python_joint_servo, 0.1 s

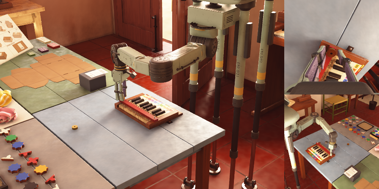R joints -12 91 94 123 91 86 144, 492 -308 66, 0 0 -100, -96 -27 0, 37. Torso joints 612. Base. Camera 1759 1063 999, -64 -62 -45, -68 73 -3
arm.servo_j([-0.211, 1.593, 1.635, 2.144, 1.591, 1.505, 2.507])
arm.gripper.move(0.037)
torso.move(0.612)
base.move(0.000, 0.000, 0.000)

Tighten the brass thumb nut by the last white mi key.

arm.servo_j([-0.210, 1.589, 1.639, 2.143, 1.595, 1.505, 2.019])
torso.move(0.613)
